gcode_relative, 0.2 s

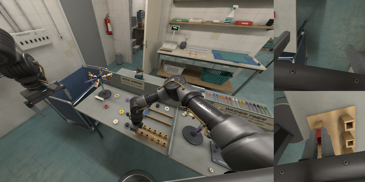R 442 -38 920, -1 0 -100, 85 -53 0, 9. L 449 353 1269, 0 0 -100, -81 59 0, 110. Base. Camera 132 -8 1626, 72 -7 -69, -10 -99 0

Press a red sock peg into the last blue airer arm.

T1 G91 G1 X0.0 Y0.1 Z0.3 A0.0 B0.0 C0.0 S0.0
